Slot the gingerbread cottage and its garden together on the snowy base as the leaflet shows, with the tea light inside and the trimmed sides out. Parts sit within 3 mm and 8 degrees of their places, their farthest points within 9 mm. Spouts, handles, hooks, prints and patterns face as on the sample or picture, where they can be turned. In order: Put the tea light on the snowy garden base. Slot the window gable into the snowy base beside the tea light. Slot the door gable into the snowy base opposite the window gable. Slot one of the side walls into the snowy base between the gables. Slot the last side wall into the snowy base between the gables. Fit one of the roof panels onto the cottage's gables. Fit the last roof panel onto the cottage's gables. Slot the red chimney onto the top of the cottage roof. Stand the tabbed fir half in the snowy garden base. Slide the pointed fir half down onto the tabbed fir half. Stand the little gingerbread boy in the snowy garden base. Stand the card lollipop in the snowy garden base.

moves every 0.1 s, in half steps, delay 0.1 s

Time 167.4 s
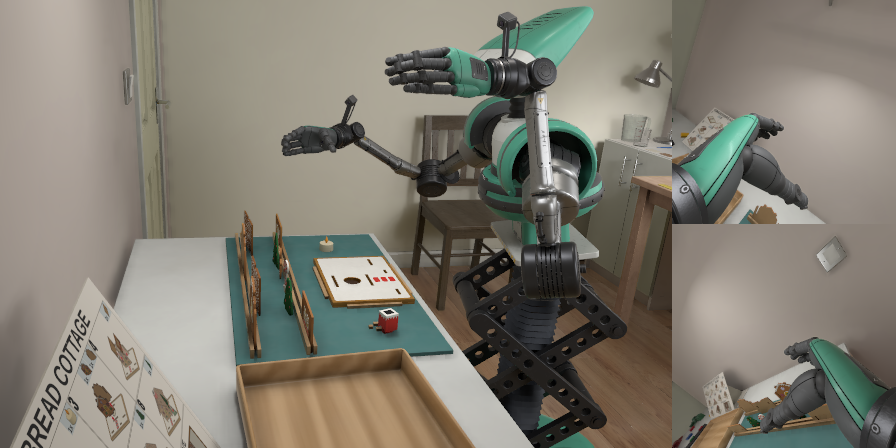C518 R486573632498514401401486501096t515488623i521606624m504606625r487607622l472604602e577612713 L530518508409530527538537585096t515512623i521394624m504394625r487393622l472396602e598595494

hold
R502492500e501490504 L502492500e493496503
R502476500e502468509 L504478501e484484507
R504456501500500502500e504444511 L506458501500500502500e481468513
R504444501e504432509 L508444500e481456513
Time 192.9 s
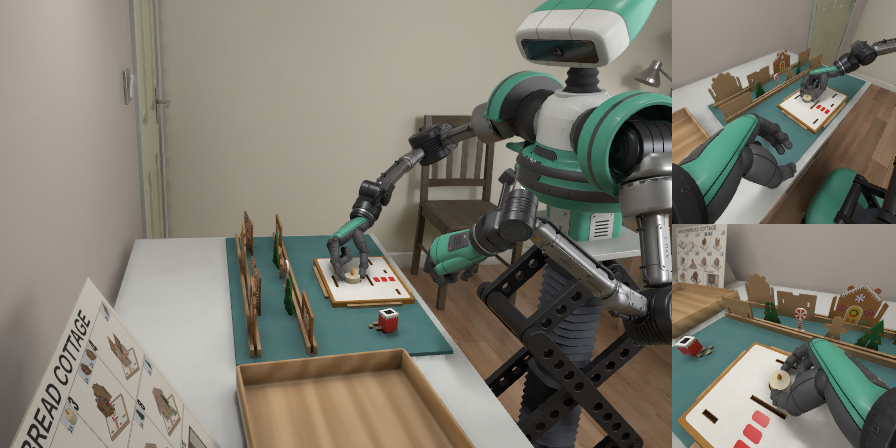C518 R514630562521579442407498463018t516525624i515571625m506545563r490543556l478542551e567578672 L559604504523583552596491473019t515471625i524436626m506436625r490460566l479461559e642608480

Rt499497500i500502500
Rt499495500i500504500
hold
Rt499495500i500501500
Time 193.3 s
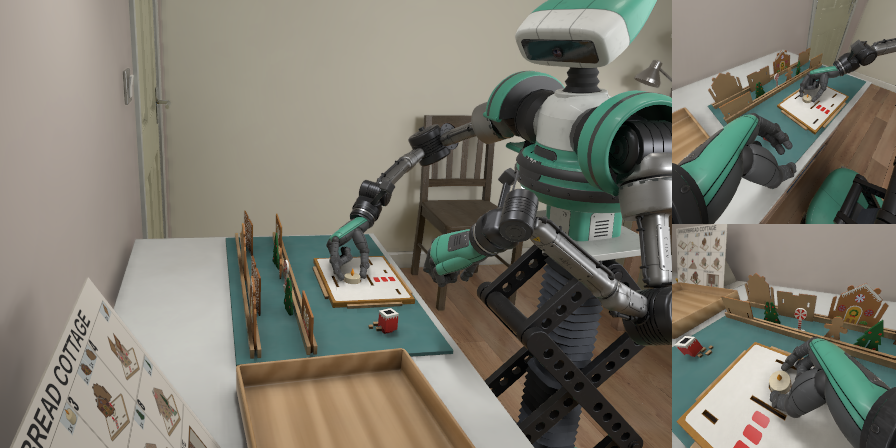C518 R514630562521579442407498463023t515522624i515574625m506545563r490543556l478542551e567578672 L559604504523583552596491473019t515471625i524436626m506436625r490460566l479461559e642608480

hold
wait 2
R499494504 L490496500498500500500
R498488510 L476492499496498499500
R498478522m500499502r500499502l500499501 L452484497490494500500
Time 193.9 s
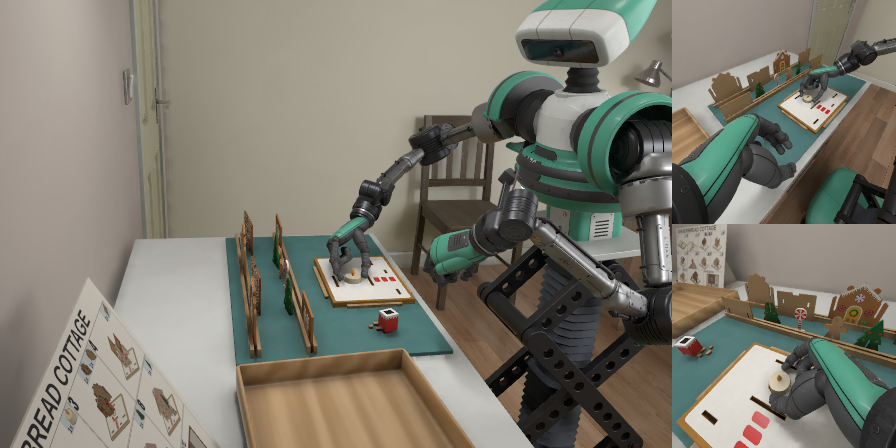C518 R515630562521579442407498463026t515519624i515575625m506545563r490543556l478542551e567578672 L559604504523583551596490473019t515471625i524436626m506436625r490460566l479461559e641608480

R501472535500496500500t500502500i500498500m500499512r500498510l501497509 L431480497485490501500
R508464553502494498500t500508500i500492500 L409474494481488502500
R513462568504490499500t500512500i500490500m500500508 L397474494479486502500
R519460579505488497500t500504500i500496500m500500501l500500501 L389476495477484502500
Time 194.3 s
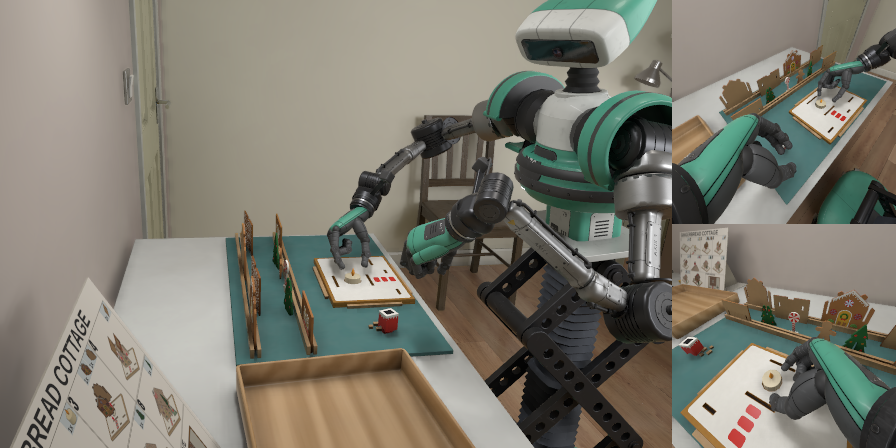C518 R515625568522579443408498461022t515520624i515572625m506543572r490540564l479539558e569572678 L546601503520587545597488480019t515471625i524436626m506436625r490460566l479461559e629604476

R523462588505486497500t500499500i500499500m500500501l500500501 L389480495477484504500e404464503
R527462593507484497500t500502500i500497500 L389484495477484504500
R526464595507482497500t500503500i500497500 L387488494477484504500
R527462593505482497500t500504500 L387496494476484506500
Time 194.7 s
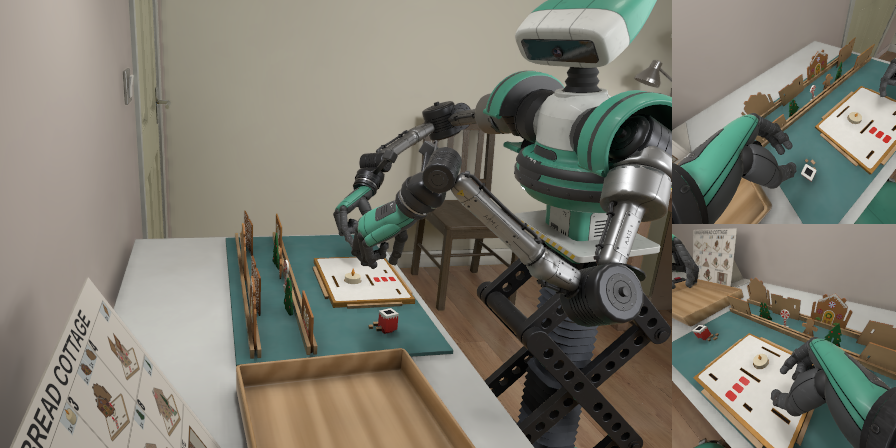C518 R520617586528581449411501454015t515525624i515567625m506543574r490541566l479539560e578561688 L524597501515593533599487492019t515471625i524436626m506436625r490460566l479461559e610596475

R527464593505482495500t500503499i500496499m500500499l500500499 L385500496478484508500
R527464593507482495500t501508498i501490497m500500497r500500498l500500497 L387506496478482508500
R525466592507484495500t501500500i500499500m500500499r500500501l501500500 L387510496478482508500
R523468582505486497500t500504499i500497499m500500499r500500499l501500499 L389516496478484508500
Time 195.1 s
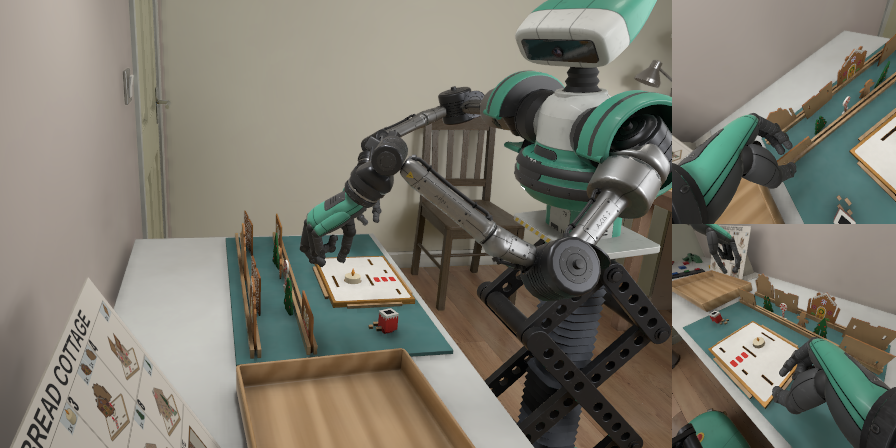C518 R525610605535582456417505444006t515531623i516560624m506543573r490541565l478539559e589551695 L501597499510598519599489505019t515471625i524436626m506436625r490460566l479461559e594588480

R519472569503488496500t500508498i501493498m500500497r500500497l500501498 L391518497478484508500
R515482550503490496500t499498501i499504501m500500501r500500501l500500501 L401520497480484508500
R508488532i499507502 L415520498484486507500
R503494515500496498500r500500502l500500502 L437516498489490506500
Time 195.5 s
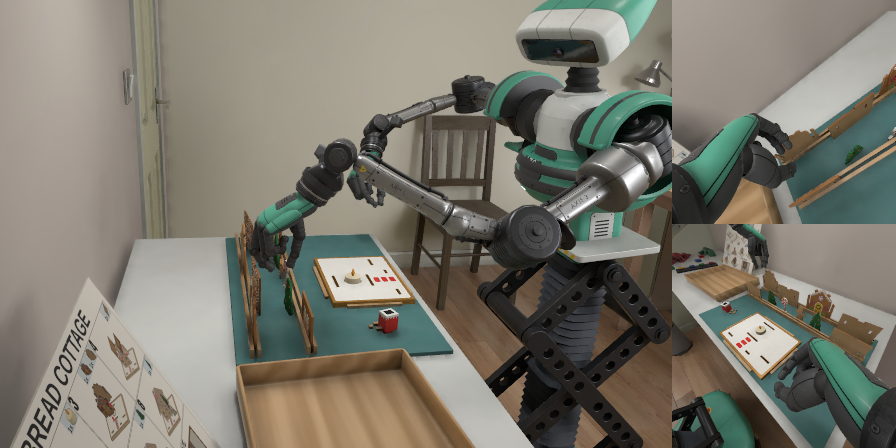C518 R529605618540583461422508438000t515537622i517555623m507543571r490540563l479540557e597544698 L482600497505600507599494515019t515471625i524436626m506436625r490460566l479461559e581578489

L459510500493494505500
L482506500
L494502501497500504500
hold
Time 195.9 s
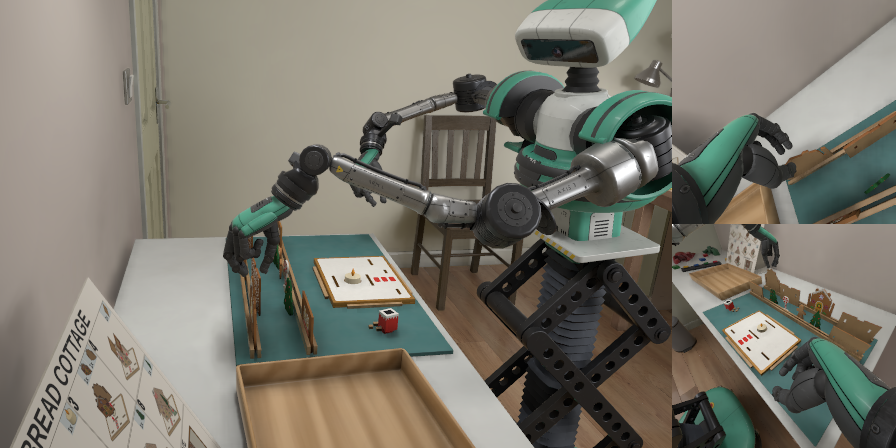C518 R530604621542582462424509436008t515530624i515563625m507543574r490540566l479539560e597544698 L470602496502600501598498521019t515471625i524436626m506436625r490460566l479461559e575572495

hold
hold
L500504498
L503510496
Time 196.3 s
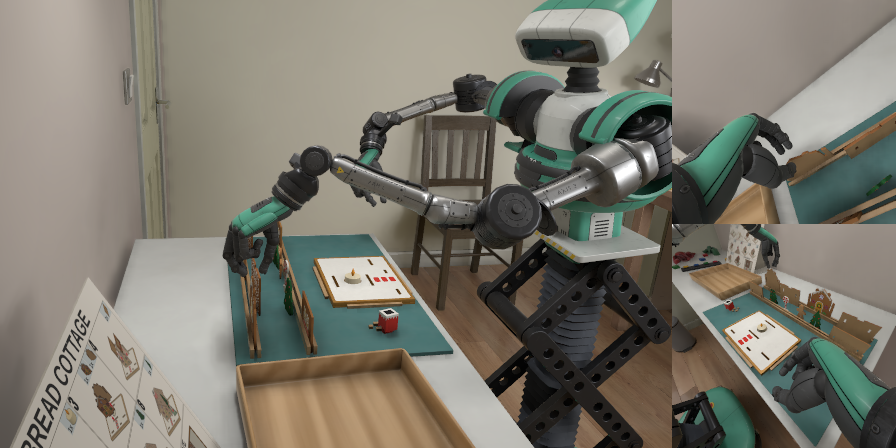C518 R530604621542583462423509436008t515530624i515563625m507543574r490540566l479539560e597544698 L470603497501600500598499521019t515471625i524436626m506436625r490460566l479461559e576573495

L503522494
L503530494498500502500
L503540496
L502542498t500496500i500503500m500503500
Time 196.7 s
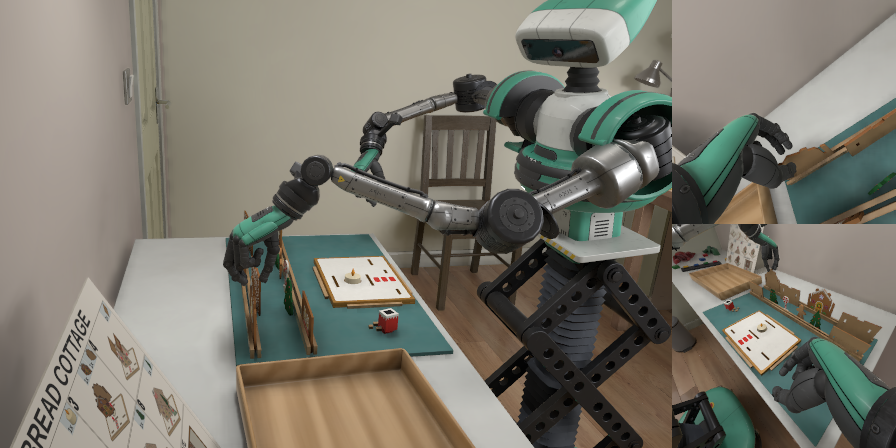C518 R530604621542583462423509436008t515530624i515563625m507543574r490540566l479539560e597544698 L470606496501600499598500521019t515471625i524436626m506436625r490460566l479461559e577575495

L500534500t500494500i500505500m500505500
L500522500t500494500i500506500m500505500
L500510500t500494500i500506500m500506500
Lt500495500i500506500m500506500
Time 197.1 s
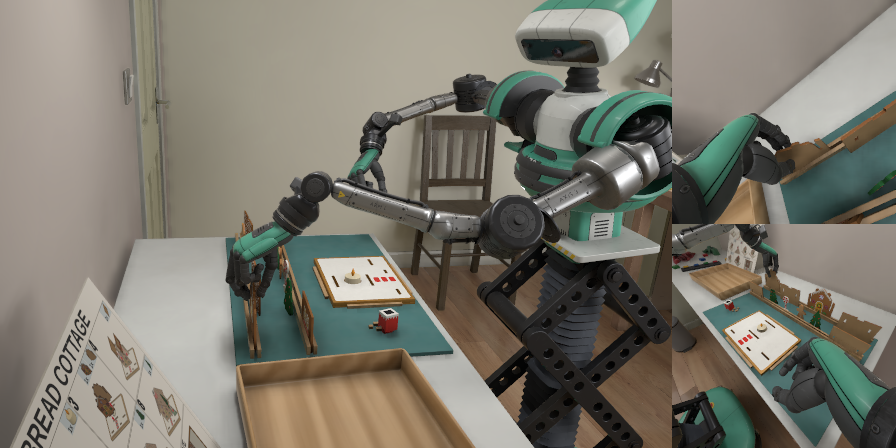C518 R530604621542582462424509436008t515530624i515563625m507543574r490540566l479539560e597544698 L470614495500600498598500521008t515465625i524441626m506441626r490460566l479461559e578577495

Lt500495500i500506500m500506500
Lt500494500i500506500m500505500
L500500500t500495498i499502499m500502499r500500499
Lt501491496i499503497m499503497r500500497l500500499
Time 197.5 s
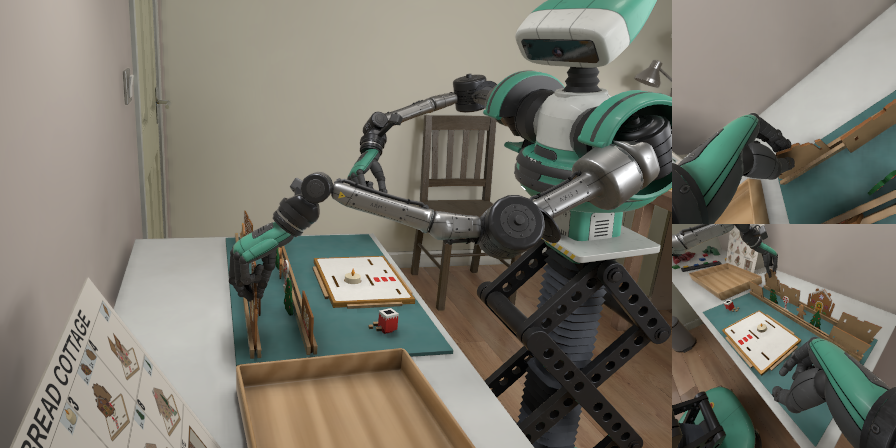C518 R530604621542583462423509436008t515530624i515563625m507543574r490540566l479539560e597544698 L470614495500600498598500521001t515462626i524446627m507446627r490460566l479461559e578577495

Lt501487494i498505496m499505496l500500497
Li499505497r500500497
Lt501487496i499506498r500500497l501499497
L502494500t501489497r500500497
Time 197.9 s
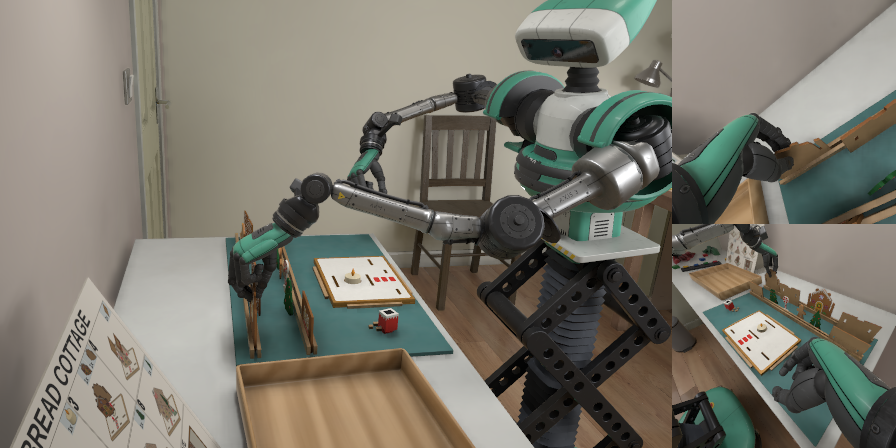C518 R530604621542582462423509436008t515530624i515563625m507543574r490540566l479539560e597544698 L470614495500600498598500521000t515460624i524446625m506446625r490460563l479460556e578577495

L502486500
L500476500r500500497l500500498
L500462500
L500460500m500505498r500499497l500500498
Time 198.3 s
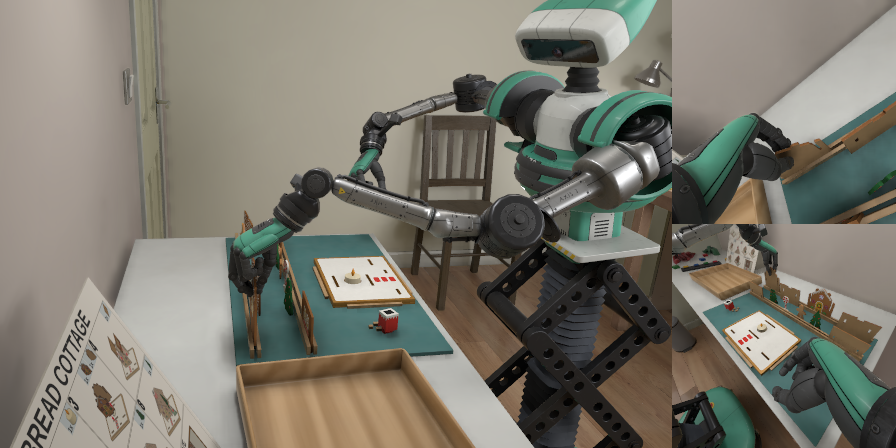C518 R530604621542583462423509436008t515530624i515563625m507543574r490540566l479539560e597544698 L470612495500600498598500521000t515461625i524446626m506446625r490460560l479460554e578577495

L500468500l500499498
L500480500r500499498
Lr500499498
hold
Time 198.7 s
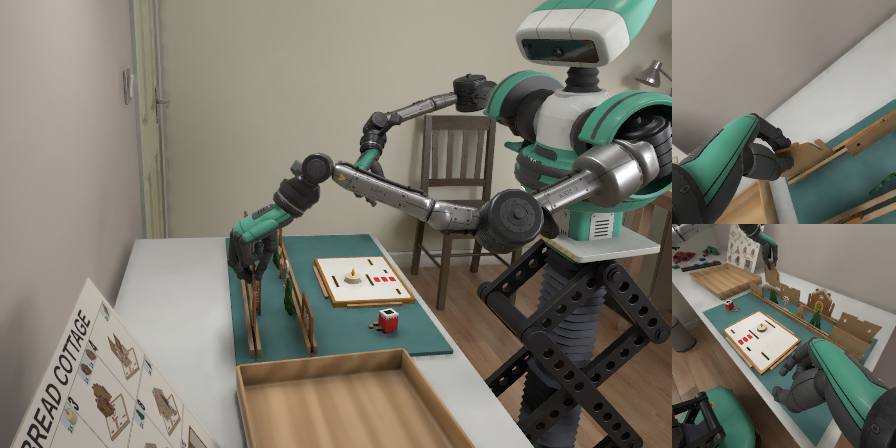C518 R530604621542583462423509436008t515530624i515563625m507543574r490540566l479539560e597544698 L470605496500600498598500521000t515461625i524446626m507446625r490459557l478459552e577575495

hold
L500488500r499498499l500499499
L502472500
L506452509
L513440519
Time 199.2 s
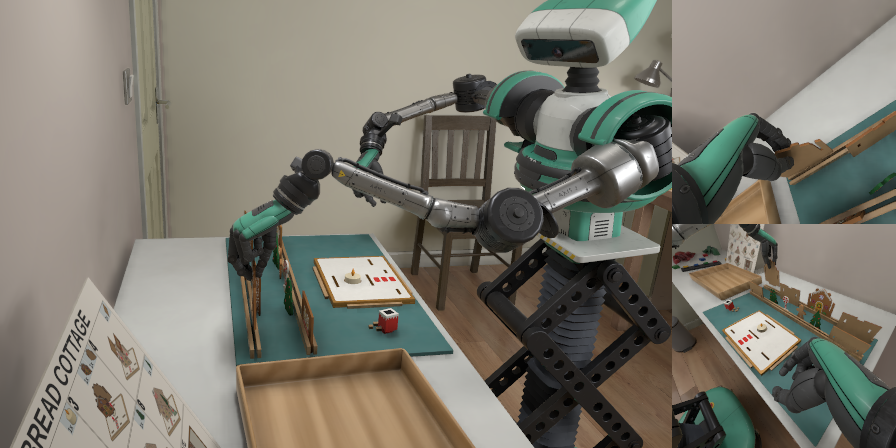C518 R530604621542582462424509436008t515530624i515563625m507543574r490540566l479539560e597544698 L470603496500600499598500521000t515461625i524446626m507446625r490457556l478458551e576574494

L523432539
L534434558500498500500
L546448578
L554462590e506512499
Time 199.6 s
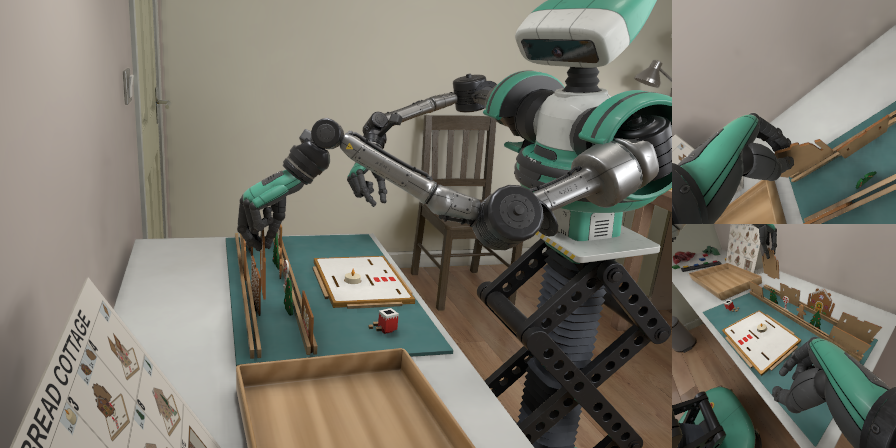C518 R530604621542582462424509436008t515530624i515563625m507543574r490540566l479539560e597544698 L474591503500600499598501522000t515461625i524446626m507446625r490457555l478458551e576573494

L558482597e507512495
L560498599498498498500e506516503
L560514599e507518507
L558526599500498500500e506518509
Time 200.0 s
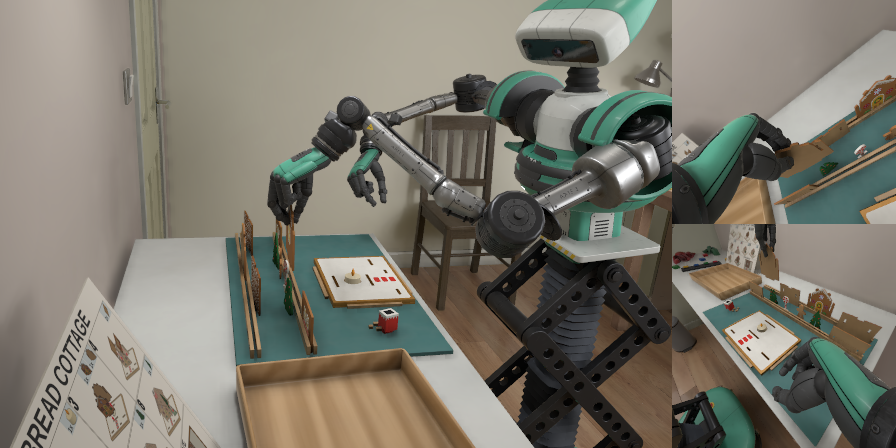C518 R530604621542582462424509436008t515530624i515563625m507543574r490540566l479539560e597544698 L485586521499600498597501523000t515461625i524446626m507446625r490457555l478458551e577576494

L555540594500498500500e507514504
L555552592e505516507
L550558587e503514507
L547566581500500498500e504514511
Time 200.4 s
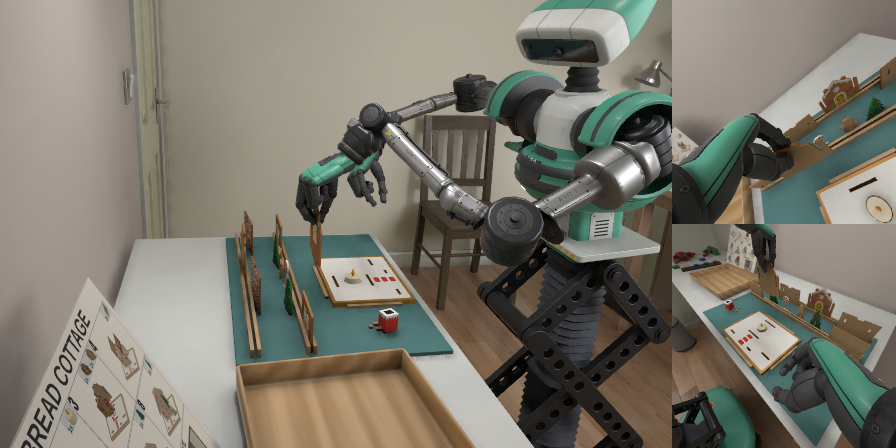C518 R530604621542582462424509436008t515530624i515563625m507543574r490540566l479539560e597544698 L496593540499600497597502524000t515461625i524446626m507446625r490457555l478458551e579580495

L540564567e505518515
L533556551500498500500
L522542533t502489497
L511526518
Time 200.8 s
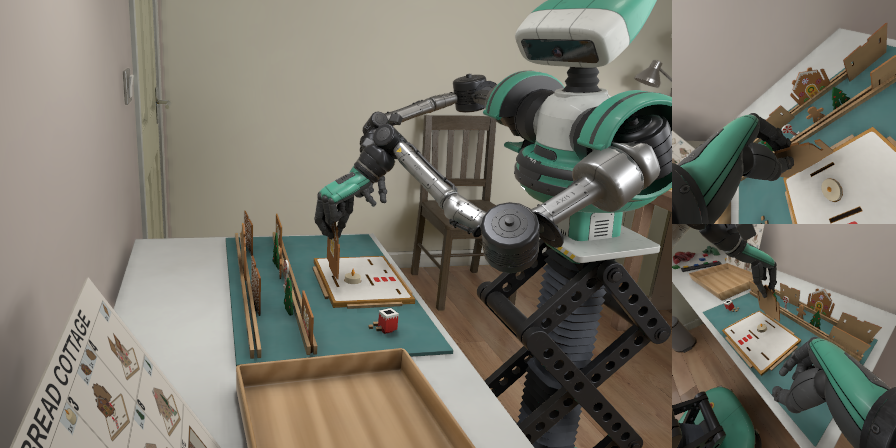C518 R530604621542583462424509436008t515530624i515563625m507543574r490540566l479539560e597544698 L504605554499600497597502525000t515461625i524446626m507446625r490457555l478458551e580583498

L502510509
L502504502
hold
hold
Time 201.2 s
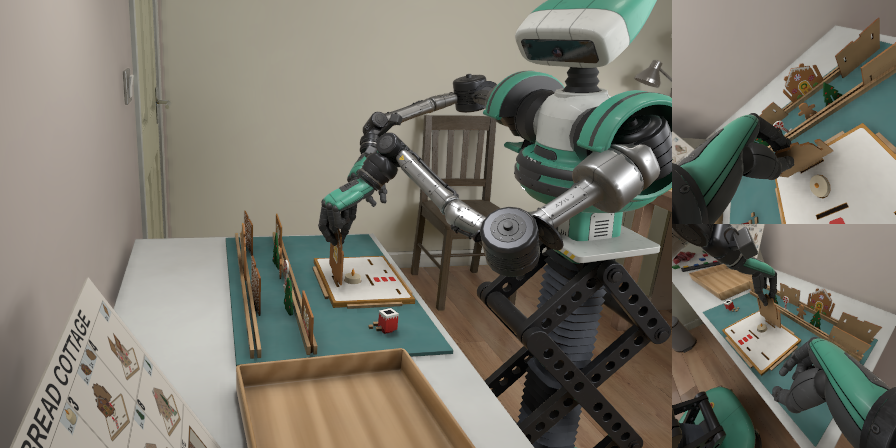C518 R530604621542582462424509436008t515530624i515563625m507543574r490540566l479539560e597544698 L506609556499600497597502525000t516460625i524446626m507446626r490457555l478458551e581585499

hold
L500502498500502500500
L498506498
L500510500498502498500
L500512500
L500512500
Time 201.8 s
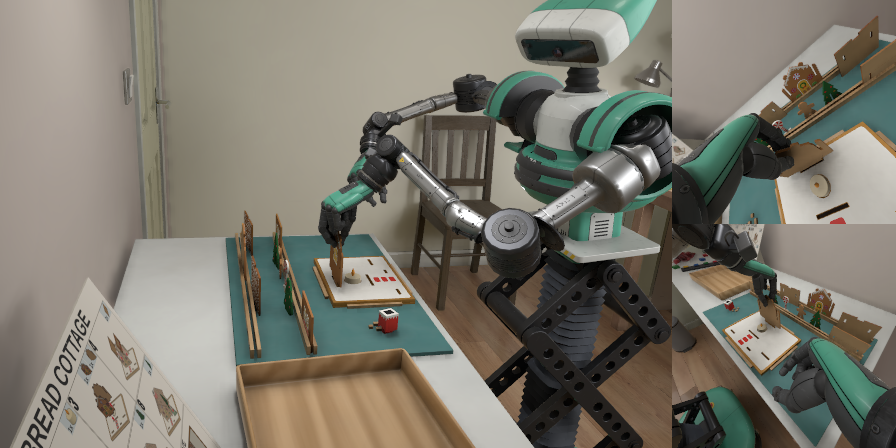C518 R530604621542583462423509436008t515530624i515563625m507543574r490540566l479539560e597544698 L506610556499600496597502524000t516460625i524446626m507446626r490457555l478458551e581585499

L500512498
L500512498
L500510500
L500508500
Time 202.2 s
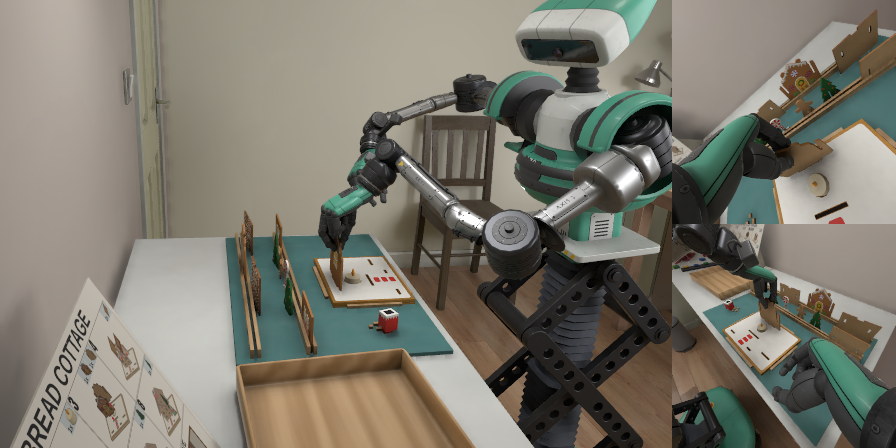C518 R530604621542583462423509436008t515530624i515563625m507543574r490540566l479539560e597544698 L506612556500600496597501524000t516460625i524446626m507446626r490457555l478458551e582586499

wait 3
L500502500t501495498i499503499m500503499
L500500500t499500500i500501500m500501500
Lt500501500i500499500m500499500
Lt500501500i500498500m500498500
Lt500502500i500497500m500497500
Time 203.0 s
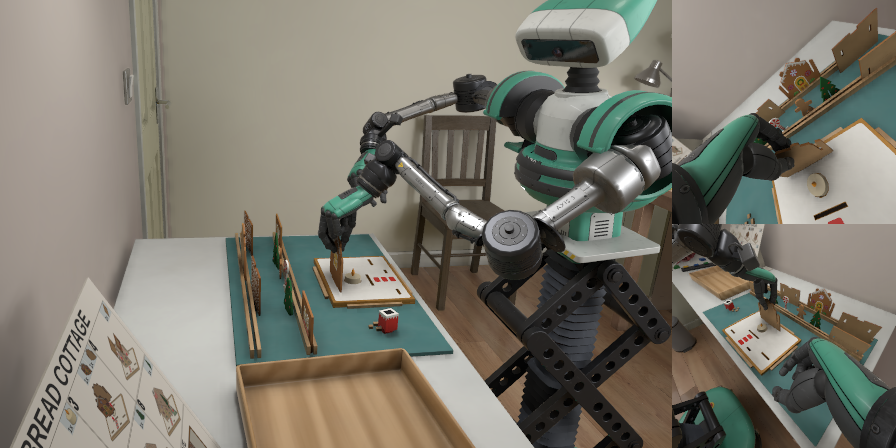C518 R530604621542583462423509436008t515530624i515563625m507543574r490540566l479539560e597544698 L506613556500600496597501524002t515462625i525446626m507445626r490457555l478458551e582586499

Lt500503500i500497500m500497500
Lt500505500i500495500m500495500r500502504l500502503
L500498500m500497500l500501503
Li499498500r500502507l500501503
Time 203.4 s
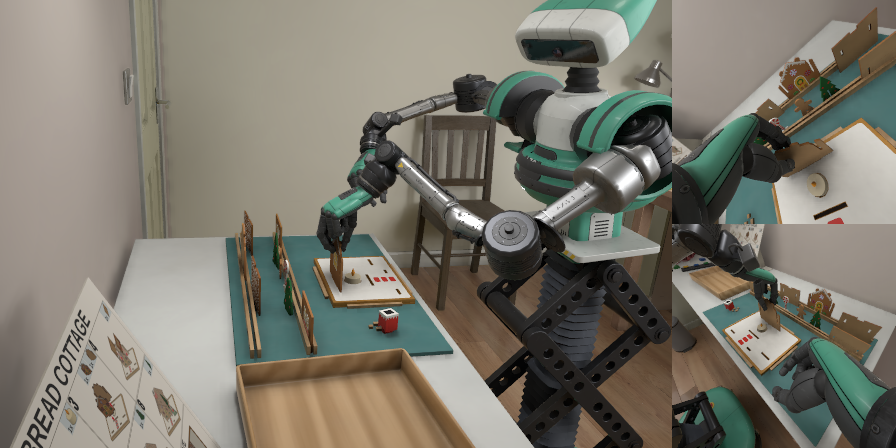C518 R530604621542582462424509436008t515530624i515563625m507543574r490540566l479539560e597544698 L506613556500600496597501524007t515464625i524443626m507442626r490457556l478458551e582586499

Lt500500499r500500504l501502504
Lr500500503
Rt500499501i500503501m500500501 Lr500500502l501501503
Rt500490502i500511502m499499510 Lr500500502l501501502
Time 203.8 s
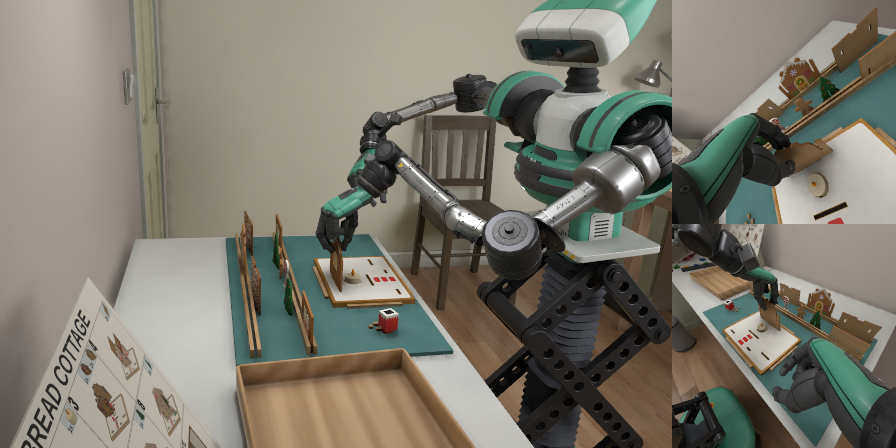C518 R530604621542583462423509436008t515530624i515563625m507543574r490540566l479539560e597544698 L506613556500600496597501524012t515467624i524440626m507440626r490459563l478461556e582586499

Rt500475502i501520502m498511532 Lr500500502l500500502
Rt501468500i504531500m498539547 Lr500500502l500500502
Rt501469497i505525499m498559538
Ri506520496m502551517 Lr500501501
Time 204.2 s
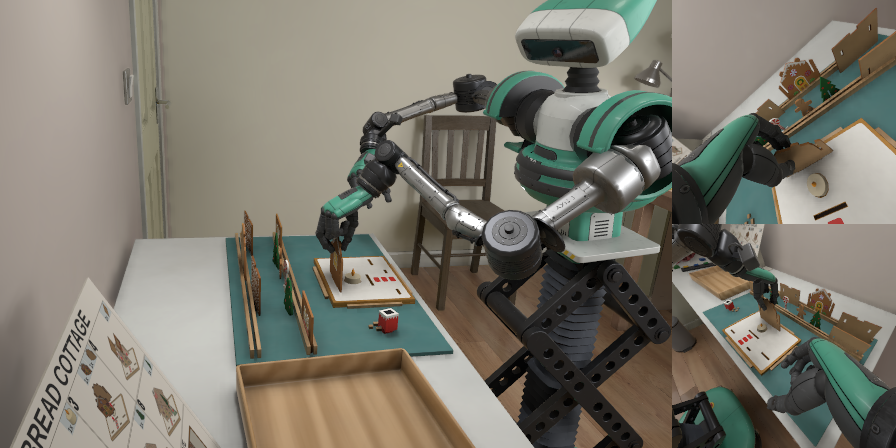C518 R530604621542583462423509436047t515508627i517585628m505554608r490540566l479539560e597544698 L506613556500600496597501524012t515467624i523440626m507440626r490459565l478461559e582586499

Rt500490497i505510497m502525503
Rm502510499
hold
hold
